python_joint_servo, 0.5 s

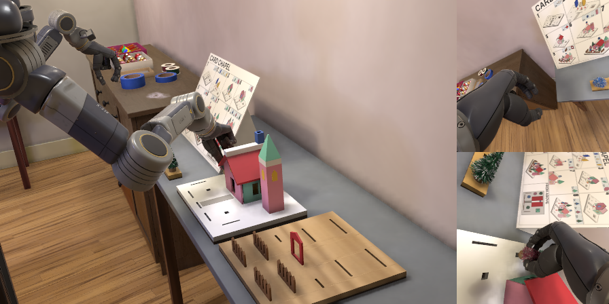R joints 25 49 -83 81 35 -50 -13, 548 -1 51, 31 -17 -93, 45 90 -2, 22, tips 15 27 124, 24 63 126, 6 63 125, -10 41 60, -22 40 55. L joints 107 46 -61 120 48 -94 10, 333 471 223, 0 1 -100, -91 -42 0, 28, tips 15 -25 124, 24 -68 125, 6 -68 125, -10 -40 66, -21 -39 59. Torso joints 619. Base. Camera 136 -1258 635, 30 87 -39, 93 -36 -9
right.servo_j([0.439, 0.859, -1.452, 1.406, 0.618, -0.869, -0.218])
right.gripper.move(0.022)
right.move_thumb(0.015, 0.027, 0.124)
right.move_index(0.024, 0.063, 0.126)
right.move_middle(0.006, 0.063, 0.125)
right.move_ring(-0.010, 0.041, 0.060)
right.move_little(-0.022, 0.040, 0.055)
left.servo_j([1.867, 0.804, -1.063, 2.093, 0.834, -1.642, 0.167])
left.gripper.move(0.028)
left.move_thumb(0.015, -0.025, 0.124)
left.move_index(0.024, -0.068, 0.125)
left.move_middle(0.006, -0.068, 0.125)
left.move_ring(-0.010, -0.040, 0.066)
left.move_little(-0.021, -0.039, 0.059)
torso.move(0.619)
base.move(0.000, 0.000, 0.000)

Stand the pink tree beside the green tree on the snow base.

right.servo_j([0.439, 0.850, -1.456, 1.397, 0.611, -0.858, -0.221])
right.gripper.move(0.007)
right.move_thumb(0.016, 0.031, 0.123)
right.move_index(0.024, 0.061, 0.125)
right.move_middle(0.006, 0.061, 0.124)
right.move_little(-0.021, 0.040, 0.056)
left.move_thumb(0.015, -0.026, 0.124)
